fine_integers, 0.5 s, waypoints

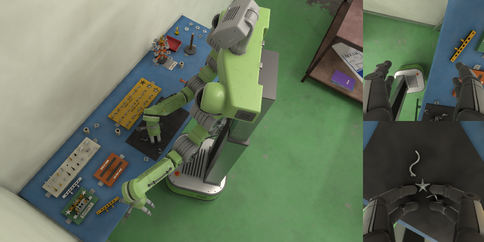R 321 117 -1, -6 -3 -100, 44 -90 0, 22, tips 18 -19 131, 18 19 130, -18 19 130, -18 -19 131. L 297 532 129, 0 0 -100, 98 -18 0, 126, tips 18 74 147, 18 -74 147, -18 -74 147, -18 74 147. Base. Camera 150 791 1505, 2 -47 -88, -97 -21 9
32056,11695,-123,30449,7116,-940,2238,1836,-1900,13058,1842,1938,13040,-1842,1908,13043,-1842,-1871,13108,29713,53242,12880,24080,20161,13,12610,1842,7400,14657,1842,-7408,14653,-1842,-7408,14653,-1842,7408,14653,0,0,0

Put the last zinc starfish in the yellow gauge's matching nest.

32055,11666,-96,30446,7108,-951,617,1835,-1118,13053,1842,1009,13040,-1842,977,13046,-1842,-866,13024,29673,53232,12896,24126,20112,34,12610,1843,7400,14657,1842,-7408,14653,-1842,-7408,14653,-1842,7408,14653,38,-3,-3
